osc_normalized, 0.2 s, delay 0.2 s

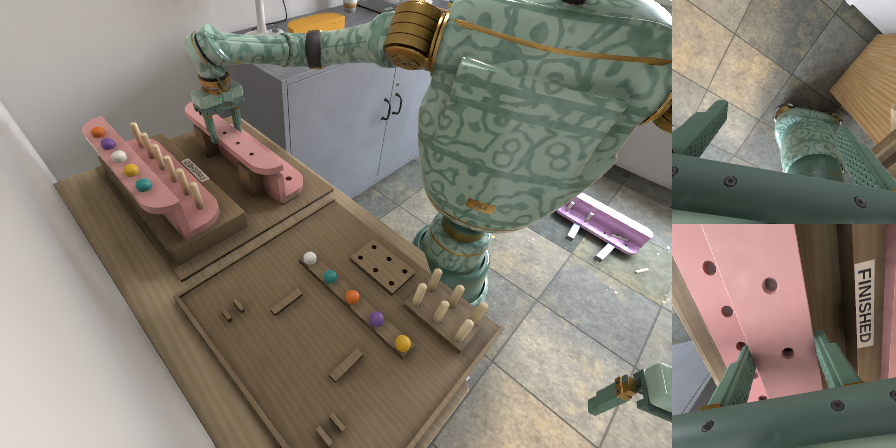R 200 -643 124, 1 0 -100, 93 -37 1, 58. L 498 278 112, 0 0 -100, 0 -100 0, 110. Base. Camera 797 -83 638, -63 -25 -74, -42 91 5

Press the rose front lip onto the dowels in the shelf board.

[0.002, 0.000, -0.066, 0.000, 0.000, 0.000, 0.13, 0.000, 0.000, 0.000, 0.000, 0.000, 0.000, -1.00, 0.000, 0.000, 0.000]
